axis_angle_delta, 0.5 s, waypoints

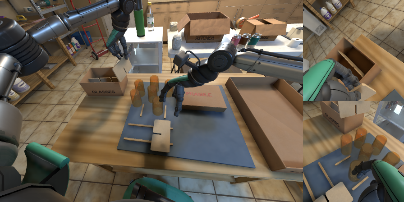R 411 71 146, -46 14 -87, 69 68 -26, 84, tips 14 -3 124, 24 96 125, 7 97 125, -10 40 66, -22 39 59. L 597 349 211, 4 -21 -98, 5 -98 21, 1, tips 15 -39 125, 24 -56 126, 6 -56 126, -10 -41 60, -21 -40 55. Base. Head 20 40. Camera 152 29 473, 60 26 -75, 34 -94 -6

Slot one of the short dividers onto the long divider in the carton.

right position: -3.9 0.6 -2.8; rotation: 0.11 -0.43 0.89 34.6; gripper: 8.4; thumb: 0.0 0.0 0.0; index: 0.0 0.0 0.0; middle: 0.0 0.0 -0.1; ring: 0.0 0.0 0.0; little: 0.0 0.0 0.0
left position: 1.0 7.5 -0.4; rotation: 0.90 0.12 -0.43 9.1; gripper: 0.0; thumb: 0.0 -0.6 -0.2; index: -0.1 0.3 -0.1; middle: 0.0 0.2 -0.1; ring: 0.0 0.0 0.0; little: 0.0 0.0 0.0
base: 0.0 0.0 0.0
